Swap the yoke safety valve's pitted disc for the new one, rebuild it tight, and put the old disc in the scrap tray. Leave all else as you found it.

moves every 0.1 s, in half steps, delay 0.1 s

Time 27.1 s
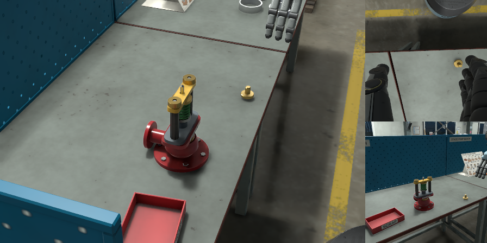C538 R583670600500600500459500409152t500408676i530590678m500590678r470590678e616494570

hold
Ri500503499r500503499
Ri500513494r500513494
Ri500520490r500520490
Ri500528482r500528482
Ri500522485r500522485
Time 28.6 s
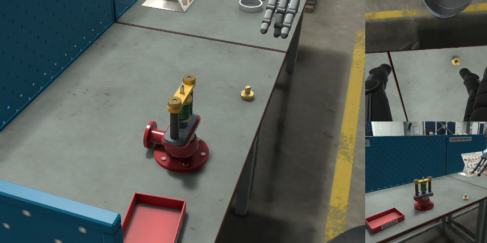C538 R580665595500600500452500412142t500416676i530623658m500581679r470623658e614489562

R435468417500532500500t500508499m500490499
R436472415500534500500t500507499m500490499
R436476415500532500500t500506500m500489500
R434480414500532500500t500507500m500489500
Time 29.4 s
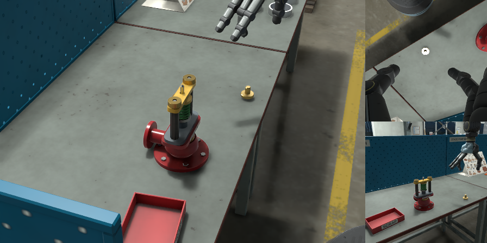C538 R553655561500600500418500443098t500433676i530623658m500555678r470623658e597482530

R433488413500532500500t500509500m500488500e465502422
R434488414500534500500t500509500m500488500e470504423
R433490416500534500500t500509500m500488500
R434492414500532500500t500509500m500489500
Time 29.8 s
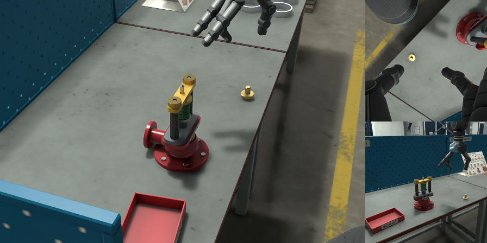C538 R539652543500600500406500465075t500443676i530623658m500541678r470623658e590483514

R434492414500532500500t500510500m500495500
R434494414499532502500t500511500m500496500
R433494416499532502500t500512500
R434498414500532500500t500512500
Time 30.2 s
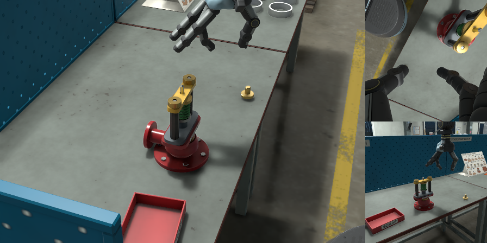C538 R526651525500600500401500488056t500453676i530623658m500533678r470623658e585486499

R433500413500534500500t500503500
R433502413500534500500t500508498i500499500m500486497r500499500
R434504414499532502500t500502500i500501499m500500501r500501499e476532425
R435510417500532503500t500505500i500502498m500502501r500502498e476536425
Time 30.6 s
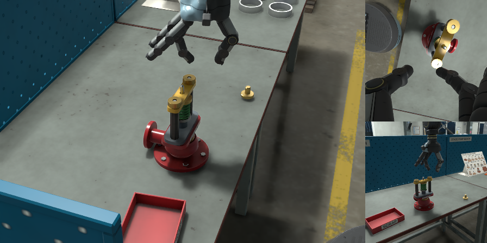C538 R512651507501600500401501512041t500462675i530621660m500526677r470621660e580492484

R437518416502532501500i500505496r500505496e474542431
R448524432500526500500t500503500m500503500e474542448
R465528457499516502500
R483522480499508502500i500501499r500501499
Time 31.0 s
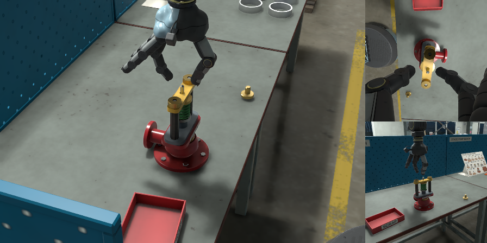C538 R500655492501600500405501532043t500465676i530624657m500531678r470624657e574500472

R496512492
hold
hold
hold
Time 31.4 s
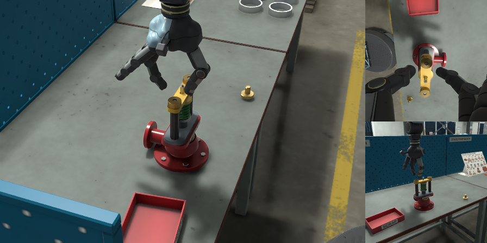C538 R499657490500600500406500534042t500466676i530625657m500531678r470625657e573502471

hold
R500504500500508500500
R500508500500516500500
R498514499500524500500
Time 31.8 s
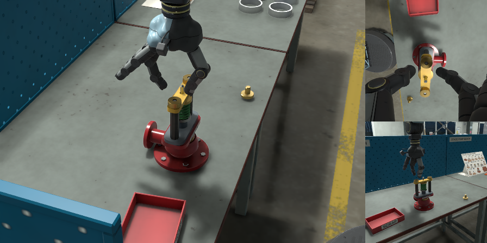C538 R499658490500600500407500537042t500466676i530625657m500531678r470625657e573502471

R498518499500532500500
R500522500500536500500
R500524500500536500500
R498522499500536503500
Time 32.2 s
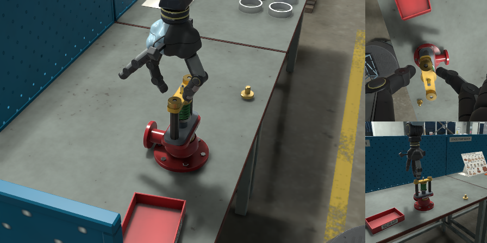C538 R498662490501600500418501557042t500466676i530625657m500531678r470625657e571506468

R498520499500536503500
R500516497500530500500
R500512497500520500500t500501500m500498500
R500510500500510500500t500505500m500495500
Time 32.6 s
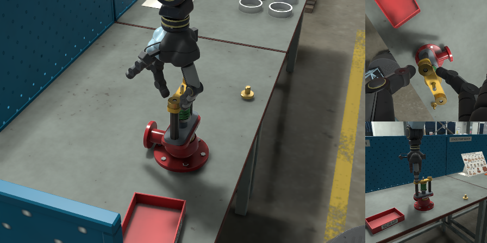C538 R498666489500600500433500575042t500466676i530625657m500531678r470625657e570509464

R502508501
Rt500505500m500495500
Rt500505500m500495500
Rt500505500m500495500
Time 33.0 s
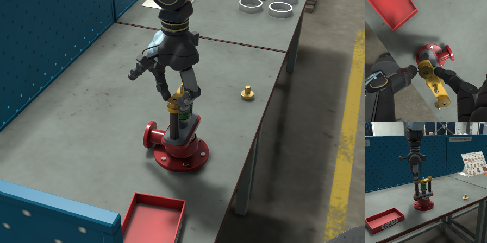C538 R498667490500600500436500576032t500470676i530625657m500526678r470625657e569510464

Rt500505500m500495500
Rt500504499i500499501m500493498r500499501
Rt500515494i500496504m500476490r500496504
Rt500525490i500493506m500462481r500493506
Rt500528487i500492507m500458477r500492507
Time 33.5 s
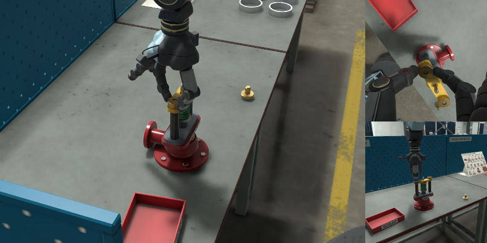C538 R498667490500600500435500576025t500474675i530623659m500523678r470623659e569510464

Rt500528488i500490508m500458478r500490508
Ri500493505r500493505
Ri500494504r500494504
R502496501i500496503r500496503
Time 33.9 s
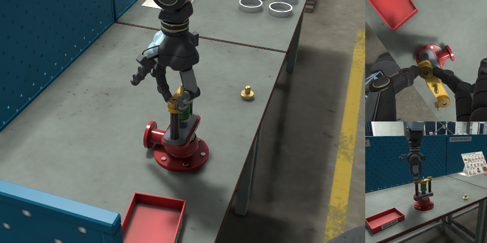C538 R498667489500600500435500576024t500475675i530610669m500522677r470610669e569510464

Ri500495503r500495503
hold
Ri500498501r500498501
Ri500497502r500497502
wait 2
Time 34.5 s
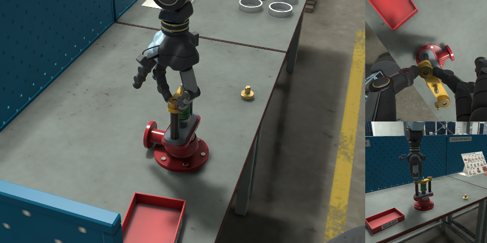C538 R498667489500600500435500576024t500475675i530605672m500522677r470605672e570510464

R502496501500482500500
R502496501500448500500i500501499r500501499
R502496501500422500500e498488536
R502496501500414500500
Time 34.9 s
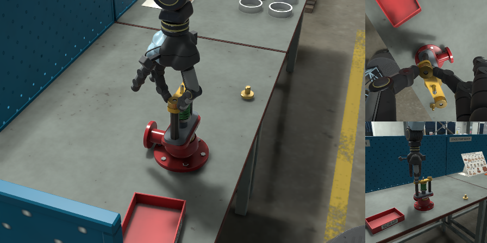C538 R498667489500600500419500559024t500475675i530603673m500522677r470603673e569508469

R502496501500412500500i500498501r500498501
R500496503500412500500
R499496502500430500500i500496502r500496502
R499496502500464500500
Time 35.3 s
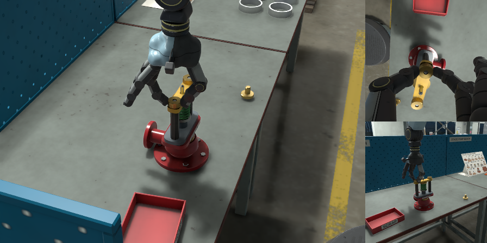C538 R498667489499600500400499501024t500475675i530603673m500522677r470603673e569506477

hold
Ri500497501r500497501
hold
Rt500514495i500499500m500477491r500499500
R499494502t500499500i500502499m500499500r500502499
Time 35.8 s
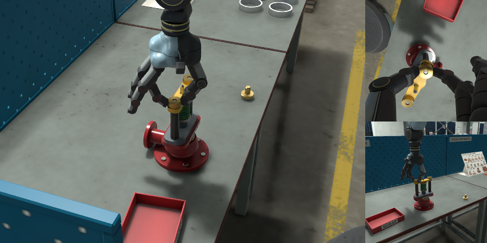C538 R498667489500600500400500492024t500474675i530598675m500522677r470598675e569506478

Rm500501500
R500496503
R502498501500514500500t500500499m500500499
R502498501500536500500m500500499
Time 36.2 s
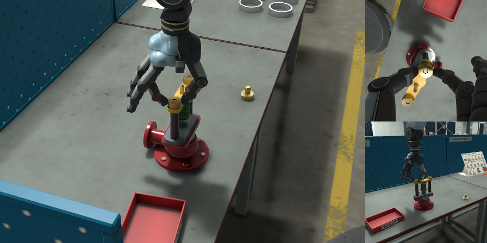C538 R498666490499600500400499496029t500472676i530600674m500524678r470600674e569506478

R501500498498552499500t500497500m500503500
R500500500498558499500t500496500m500504500
R493500500500546500500
R480498503500524500500t500498500i500507496m500503500r500507496e495516476
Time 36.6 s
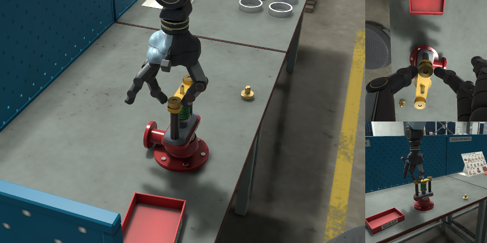C538 R498666490500600500405500531036t500469675i530600674m500528678r470600674e569507473

R481498516i500513492r500513492e492514494
R492500541t500502500m500501500e493504520
R518500543e503488527
R549500518t500509499e518472513
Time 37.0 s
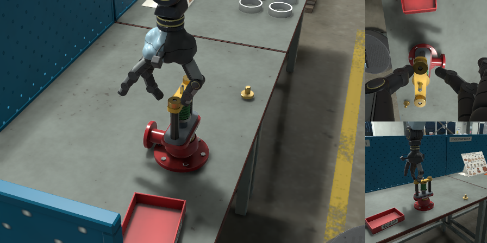C538 R497666495500600499406500534041t500465676i530612667m500529678r470612667e568508475

R551500481t500505499i500503498r500503498e520472493
R521498461t500501500i500507495r500507495e511490478
R488500452i500509493r500509493e502506467
R481502441i500508494r500508494e501512461
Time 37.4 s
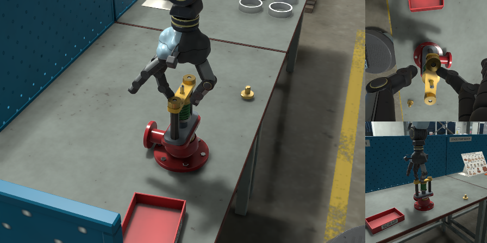C538 R502666490499600500406499535042t500469676i530618663m500535679r470618663e571505472

R472500450m500494499e495516469
R450498483t500499500m500492499e483528490
R449500522e479526512
R479502542500500500500i500501499m500499500r500501499e489508524
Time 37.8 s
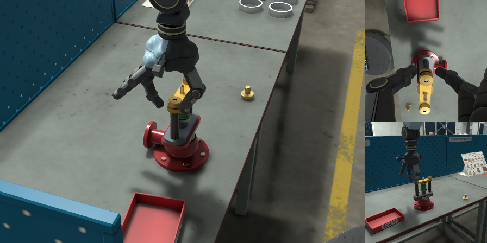C538 R493666485500600500406500534037t500469676i530623659m500529678r470623659e568510468

R512498548m500501500
R520498564
R527500555t500506499i500501499r500502498
R550500520t500508499
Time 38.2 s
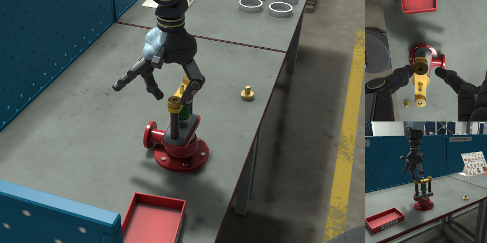C538 R497666495500600500406500534041t500465676i530624658m500529678r470622659e568508475

R551498478r500503497
R523498459t500501500
R489500454
R481502441t500499500r500504496
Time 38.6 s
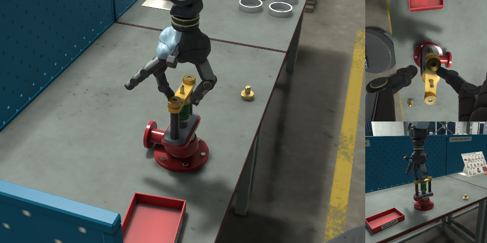C538 R502666490499600500406499534042t500469676i530624658m500534679r470622660e571505472

R474500448m500494499
R450498480m500492499
R449500522r500503497
R479502542i500501499m500499500
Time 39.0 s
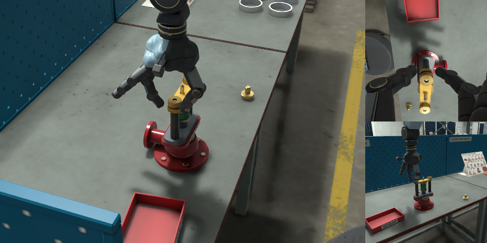C538 R494666485500600500406500534037t500468676i530624658m500528678r470622660e569509469

R512500548m500501500
R518498563r500503497
R525500553t500506499
R550500520t500508499e518474506
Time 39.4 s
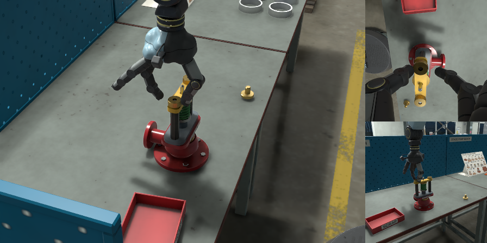C538 R497666495500600500406500534041t500465676i530625657m500529678r470621660e568507476

R553500479
R523498459t500501500r500503497
R487500453
R481502441t500499500
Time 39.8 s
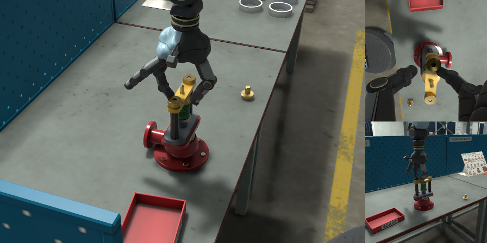C538 R502666490499600500406499534042t500469676i530625657m500534679r470620661e571505472

R474500448m500494499r500503497
R451500482m500493499
R449500522r500503497
R479502542m500499500r500503497
